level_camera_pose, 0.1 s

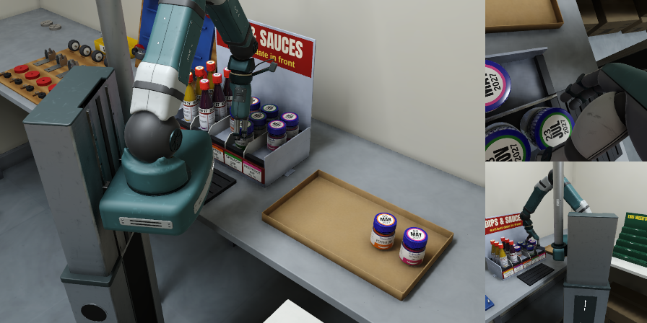R -17 807 1309, 2 92 39, -19 38 -90, 69, tips 15 5 125, 24 88 126, 6 89 126. Base. Camera 963, -2 58 81, 100 3 0
R496702577502592539481538410069t500500500i500500500m500500500 B500500500

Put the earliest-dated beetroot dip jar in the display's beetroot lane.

R496696577502592539481538410069i500501500m500501499
